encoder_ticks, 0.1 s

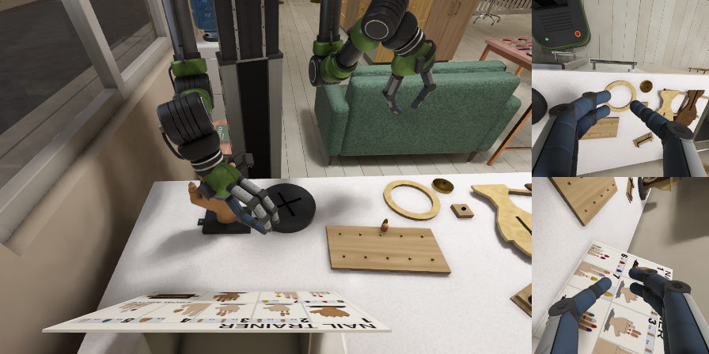R joints 2 10 104 13 -97 -36, 641 -136 190, 70 53 -48, 38 30 88, 24, tips 0 -21 146, 12 20 146, -12 20 146. L joints -5 0 134 -54 -109 -132, 425 303 252, 6 19 -98, 27 94 20, 26, tips 0 22 145, 12 -21 147, -12 -21 147. Torso joints 787. Camera 920 -194 584, -70 16 -69, 26 97 -3
2068,2160,3233,2196,947,1638,24,0,-21,146,12,20,146,-12,20,146,1991,2052,3576,1431,809,548,26,0,22,145,12,-21,147,-12,-21,147,787

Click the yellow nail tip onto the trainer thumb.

2008,2188,3184,2132,996,1442,24,0,-22,146,12,20,147,-12,20,147,1998,2048,3577,1427,814,549,26,0,22,145,12,-21,146,-12,-21,147,787
